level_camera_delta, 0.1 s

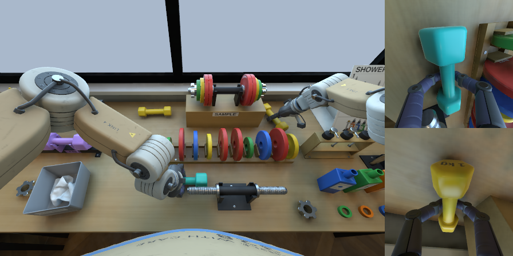R 387 576 503, -14 91 38, -94 0 -35, 14, tips 0 -15 145, 0 16 146. L -34 573 202, 21 92 33, 2 -34 94, 14, tips 0 14 145, 0 -16 146. Base. Head 0 52. Camera 597, 0 79 61, 100 0 0

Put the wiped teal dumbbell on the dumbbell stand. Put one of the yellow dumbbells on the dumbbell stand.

R500497500500500500486t500528484i500457472 L500498499500500500486t500471482i500543472
